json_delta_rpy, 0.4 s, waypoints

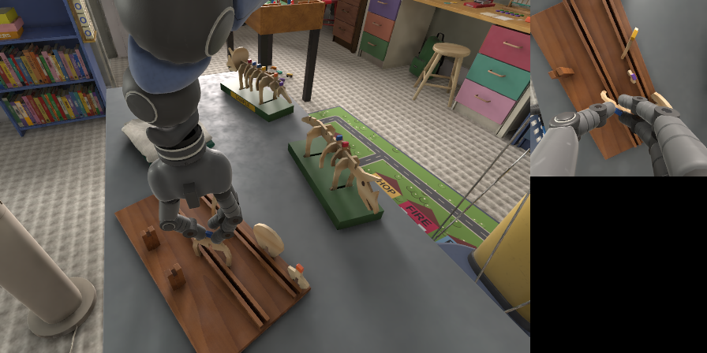R 937 7 101, -7 -6 -100, -100 0 7, 3, tips 0 -16 176, 15 8 177, -15 11 178. Camera 913 324 500, -17 -72 -67, -98 21 2

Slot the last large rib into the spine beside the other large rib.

{"arm": {"position": {"x": -31.2, "y": -21.5, "z": 66.8}, "rotation": {"roll": -0.1, "pitch": 0.0, "yaw": 4.3}, "grip": 0.00, "thumb": {"thumb_x": 0.0, "thumb_y": 3.5, "thumb_z": -1.3}, "index": {"index_x": 0.0, "index_y": -0.2, "index_z": 0.0}, "middle": {"middle_x": 0.0, "middle_y": -4.0, "middle_z": -1.2}}}
